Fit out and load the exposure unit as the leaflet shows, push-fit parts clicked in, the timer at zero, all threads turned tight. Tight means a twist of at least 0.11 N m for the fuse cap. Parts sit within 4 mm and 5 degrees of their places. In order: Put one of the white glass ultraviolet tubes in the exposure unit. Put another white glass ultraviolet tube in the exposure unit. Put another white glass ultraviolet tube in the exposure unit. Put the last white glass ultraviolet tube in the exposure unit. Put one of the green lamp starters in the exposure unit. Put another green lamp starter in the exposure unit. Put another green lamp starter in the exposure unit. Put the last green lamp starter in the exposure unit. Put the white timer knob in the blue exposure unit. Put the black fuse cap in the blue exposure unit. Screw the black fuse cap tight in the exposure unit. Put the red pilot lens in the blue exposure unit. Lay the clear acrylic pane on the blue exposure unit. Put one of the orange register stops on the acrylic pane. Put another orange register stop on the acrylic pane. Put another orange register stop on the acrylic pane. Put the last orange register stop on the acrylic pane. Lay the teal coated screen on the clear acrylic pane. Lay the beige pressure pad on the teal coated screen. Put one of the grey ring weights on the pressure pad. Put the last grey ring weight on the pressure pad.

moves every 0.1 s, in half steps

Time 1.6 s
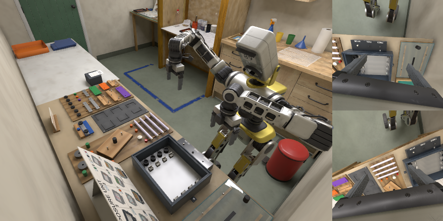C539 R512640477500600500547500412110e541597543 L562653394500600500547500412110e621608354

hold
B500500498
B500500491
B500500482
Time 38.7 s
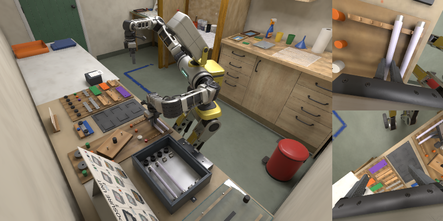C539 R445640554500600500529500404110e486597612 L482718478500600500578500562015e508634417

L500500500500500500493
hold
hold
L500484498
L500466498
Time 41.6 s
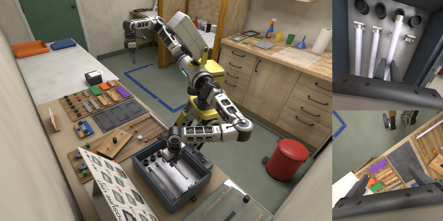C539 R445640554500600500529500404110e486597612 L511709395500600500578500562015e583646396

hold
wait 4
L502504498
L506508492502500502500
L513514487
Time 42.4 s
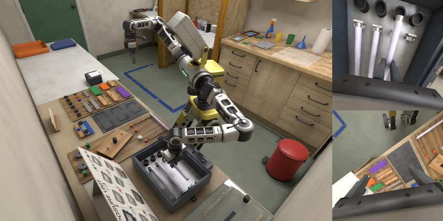C539 R445640554500600500529500404110e486597612 L512710394500600501578500562015e584646396

L515516483504500504500
L515518481
L515518481504500502500
L513514487
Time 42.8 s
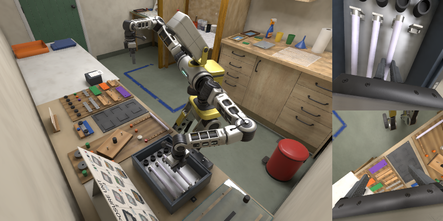C539 R445640554500600500529500404110e486597612 L516714389498600504578500562015e587647397

L509510491
L504508494496500498500
L502510498492500496500
L500510502494500496500
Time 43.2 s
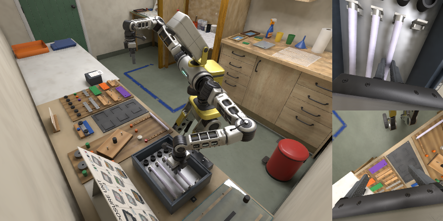C539 R445640554500600500529500404110e486597612 L517716389499600501578500562015e587647397

L498508502
L498504502
hold
hold
L500506500
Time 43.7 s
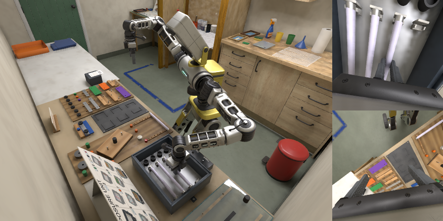C539 R445640554500600500529500404110e486597612 L516717389500600500578500562015e586647397

L500514500
L500516500
L500522500
hold
hold
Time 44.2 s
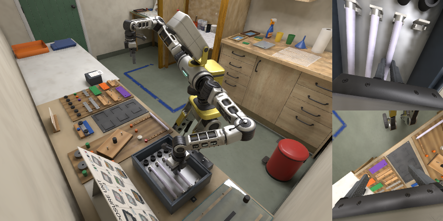C539 R445640554500600500529500404110e485597612 L516717389499600500578501562015e586647397

hold
L500510500
L500498500
L500496502
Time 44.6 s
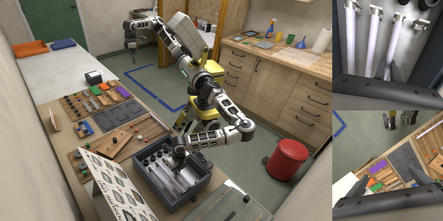C539 R445640554500600500529500404110e486597612 L516717389500600500578500562015e587647397

L500496502
hold
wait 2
L500496502500500500518
hold
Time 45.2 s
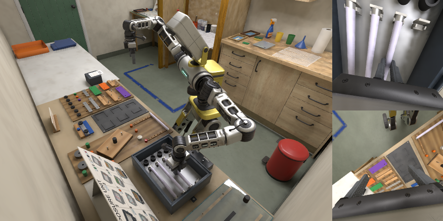C539 R445640554500600500529500404110e486597612 L516717389500600500578500562026e587647397

hold
hold
L498492502
L496474504
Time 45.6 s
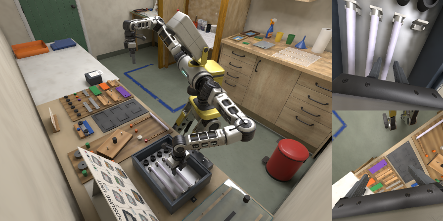C539 R445640554500600500529500404110e486597612 L516717389500600500578500562033e587647397

L491460513
L486452527
L481452543
L478458557
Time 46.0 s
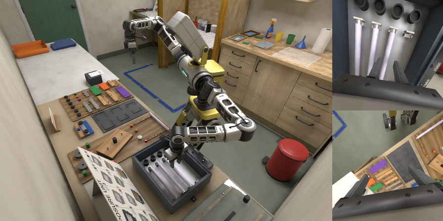C539 R445640554500600500529500404110e486597612 L513706395500600500578500562033e586646397

L473464573
L469464588
L466464598
L464468600
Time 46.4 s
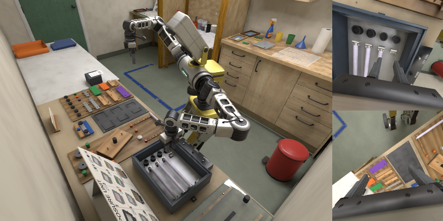C539 R445640554500600500529500404110e486597612 L507698413500600500578501562033e577643394

Re500500500 L466470600e422462491
L466472600
L464470600
L466474602
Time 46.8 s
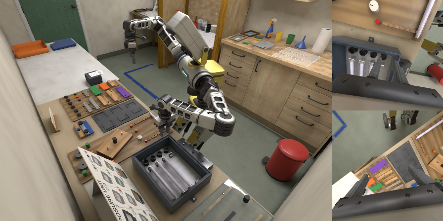C539 R445640554500600500529500404110e486597612 L500692433500600499578501562033e558634394

L466474602
L464476602e396454534
L464478602e395456546
L464478604e398460554
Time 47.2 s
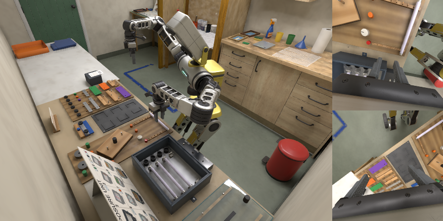C539 R445640554500600500529500404110e486597612 L491686458500600499578501562033e534624401

L464482604e404466562
L464484604e409470573
L466492598e419480573
L468504592e429490572
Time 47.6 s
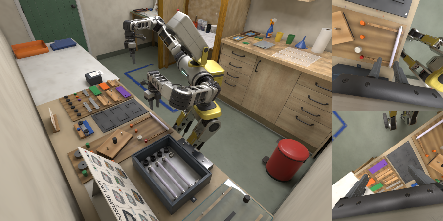C539 R445640554500600500529500404110e486597612 L484683478500600499578500562033e514618416

L478518571e446500557
L490530539
L495528514
L498516502
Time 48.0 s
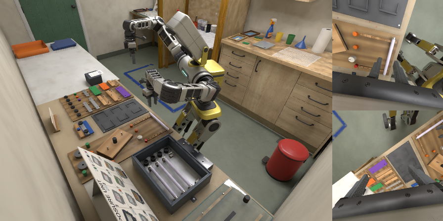C539 R445640554500600500529500404110e486597612 L481687491500600500578500562033e506619425

hold
hold
hold
hold
L506510496
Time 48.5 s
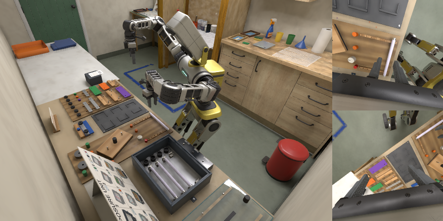C539 R445640554500600500529500404110e486597612 L480688491500600500578500562033e506619425

L515526491
L525548482
L534566476
L536572476
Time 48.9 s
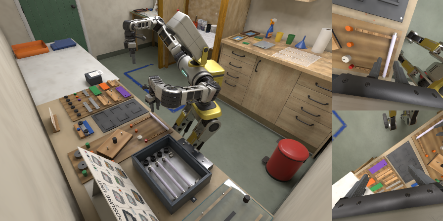C539 R445640554500600500529500404110e486597612 L486698487500600500578500562033e507624421

L531570480
L521562487e498528494
L510554495e492524503
L504548498
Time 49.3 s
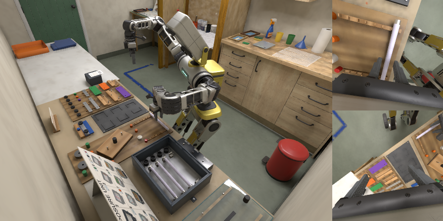C539 R445640554500600500529500404110e486597612 L490712484500600500578500562033e506631419

L500542500500500498488
L500526500
L500510500
hold
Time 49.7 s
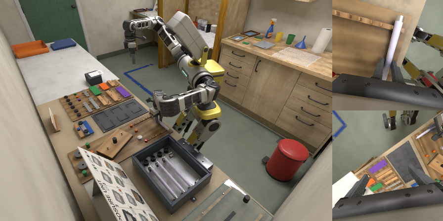C539 R445640554500600500529500404110e485597612 L490718484501600500578500562021e505634420

hold
L500500500500500502495
hold
L500498500500500500500
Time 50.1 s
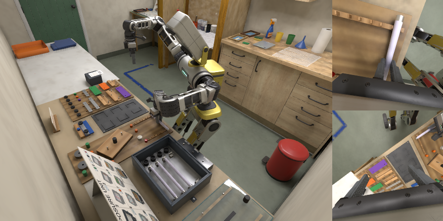C539 R445640554500600500529500404110e485597612 L491718484500600500578500562016e505634420

hold
L498500500500500500492
L498500500500500500492
L500500500500500500493
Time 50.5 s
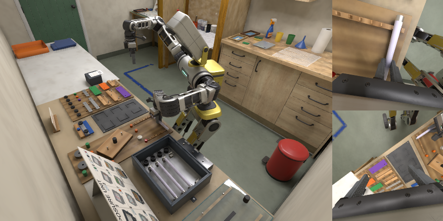C539 R445640554500600500529500404110e485597612 L490718484500600500578500562015e505634420

L500500500500500500493
L500500500500500500493
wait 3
L500484498
L500464498
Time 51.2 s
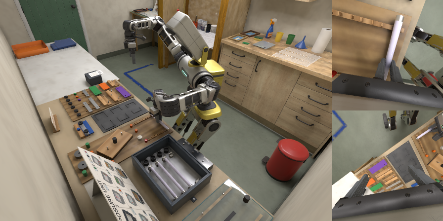C539 R445640554500600500529500404110e486597612 L490716484500600500578500562015e506634419

L500444498
L502434494
L505436480
L506442464
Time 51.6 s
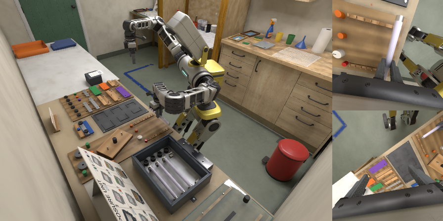C539 R445640554500600500529500404110e485597612 L491702481500600500578500562015e510627416

L510446442e565472452
L515452423e584480445
L520460409e598498438
L520468401e606512440
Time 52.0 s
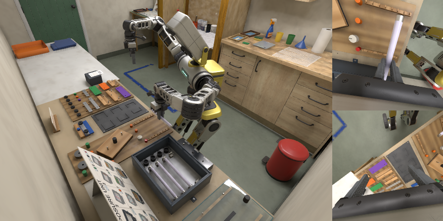C539 R445640554500600500529500404110e486597612 L494692463499600501578500562015e528623404

L522474395e611522449
L528480396e615526459
L532488396
L536496396
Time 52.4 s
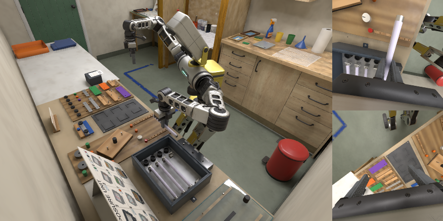C539 R445640554500600500529500404110e486597612 L501688441500600501578500562015e554630395

L542502396
L546508397
L548514399
L548520403
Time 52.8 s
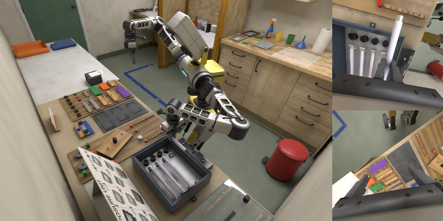C539 R445640554500600500529500404110e486597612 L511690419499600501578500562015e577642394

L548528409
L545538417
L534556436e545532521
L521568459
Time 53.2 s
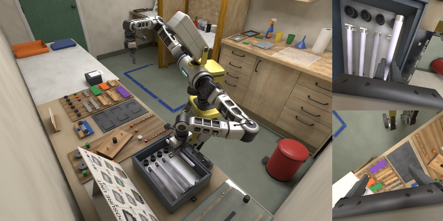C539 R445640554500600500529500404110e486597612 L519699404500600501578499562015e591650399

L509560481
L504546494
L500524498
hold
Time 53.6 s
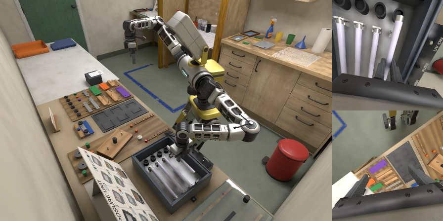C539 R445640554500600500529500404110e485597612 L521709402500600500578500562015e593651400

hold
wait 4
L502502496
L506506492502500502500
L511512487
